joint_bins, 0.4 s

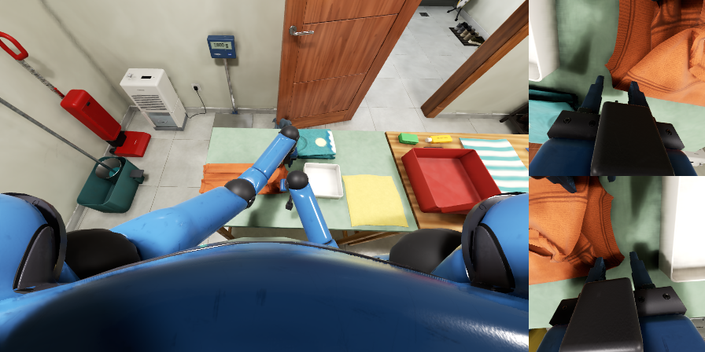R joints -20 -9 114 -6 -90 20, 420 -113 852, 28 0 -96, 0 -100 0, 46. L joints -34 38 52 0 -89 -144, 551 -99 851, 0 0 -100, -3 100 0, 46. Torso joints 718. Base. Head 0 63. Camera 93 0 1623, 45 0 -89, 0 -100 0

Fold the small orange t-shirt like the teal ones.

129 131 117 129 132 128 126 129 129 117 128 138 127 126 128 128 128 128 128 128
